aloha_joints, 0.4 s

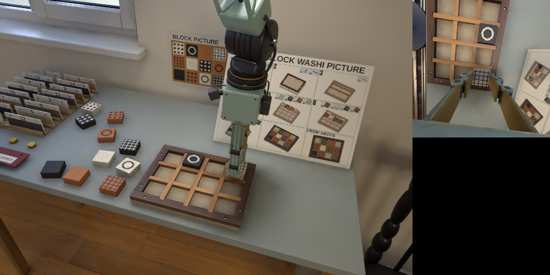R joints 17 49 96 0 35 -107, 818 -237 62, 0 0 -100, 100 1 0, 49. Torso joints 143. Camera 193 -326 614, 77 22 -60, 30 -96 3
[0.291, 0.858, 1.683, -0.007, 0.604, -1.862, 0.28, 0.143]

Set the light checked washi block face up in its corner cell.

[0.292, 0.868, 1.685, -0.005, 0.590, -1.864, 0.22, 0.143]
